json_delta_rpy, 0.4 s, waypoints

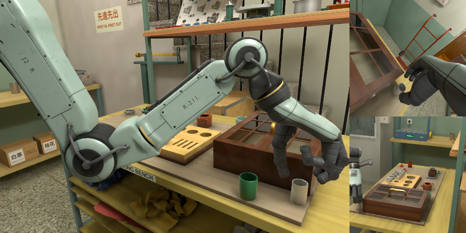R 348 -499 90, 0 0 -100, 27 -96 0, 48, tips 19 23 149, 31 89 150, 8 90 150, -13 48 80. Base. Camera -151 -499 351, 82 49 -29, 50 -87 -5

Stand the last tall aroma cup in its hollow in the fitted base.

{"arm": {"position": {"x": 3.5, "y": 2.0, "z": -22.0}, "grip": 0.27, "thumb": {"thumb_x": 0.1, "thumb_y": 8.8, "thumb_z": 0.0}, "index": {"index_x": 0.0, "index_y": -10.1, "index_z": 0.0}, "middle": {"middle_x": 0.0, "middle_y": -8.7, "middle_z": 0.0}, "ring": {"ring_x": 0.0, "ring_y": 0.1, "ring_z": -1.1}}}
